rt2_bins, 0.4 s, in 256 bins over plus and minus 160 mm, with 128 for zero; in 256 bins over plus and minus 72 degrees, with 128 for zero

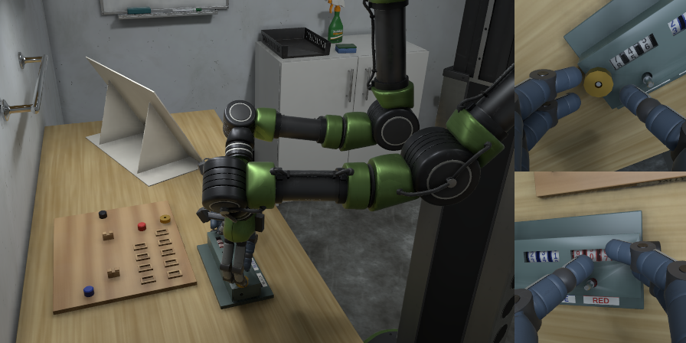R 407 -316 74, 41 6 -91, -32 -92 -21, 20, tips 0 -14 146, 12 13 147, -12 33 152. L 470 -165 75, 0 0 -100, -87 -49 -1, 29, tips 0 24 146, 12 -23 147, -12 -23 147. Base. Camera 963 460 710, -57 -67 -47, -77 64 1

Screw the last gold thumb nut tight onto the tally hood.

0 140 75 139 129 144 105 190 128 125 128 128 131 128 128 106 126 128 127 137 128 128 128 196 128 128 128 128 128 128 128 128 128 128 128 128
